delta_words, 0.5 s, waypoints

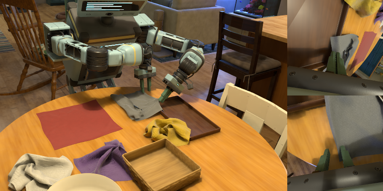R 46 694 1386, 9 98 -15, -87 0 -50, 30. L 122 668 1231, -58 74 -34, -64 -67 -37, 1. Base. Camera 717, 2 47 88, 100 -5 0

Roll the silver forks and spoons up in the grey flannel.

R right 1 down 13 near 2 tipaway 0 L right 0 tipaway 0 close 1 B500500500
